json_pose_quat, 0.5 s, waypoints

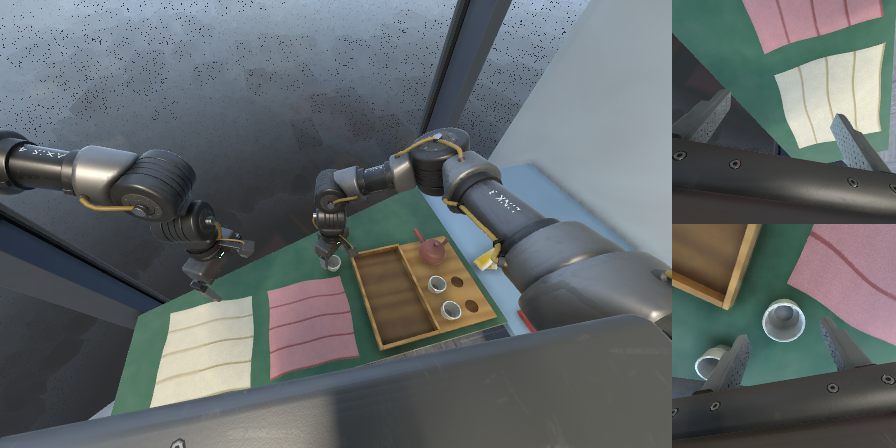R 487 -62 81, 0 0 -100, -70 71 0, 76. L 400 204 222, 0 0 -100, -89 45 0, 110. Base. Camera 124 -12 732, 60 -10 -79, -16 -99 0
{"right": {"position": [0.487, -0.062, 0.081], "rotation": [0.002, 0.381, -0.925, 0.001], "gripper": 0.076}, "left": {"position": [0.400, 0.204, 0.222], "rotation": [0.001, -0.525, 0.851, 0.002], "gripper": 0.110}, "base": [0.000, 0.000, 0.000]}

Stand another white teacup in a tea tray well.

{"right": {"position": [0.487, -0.063, 0.033]}}
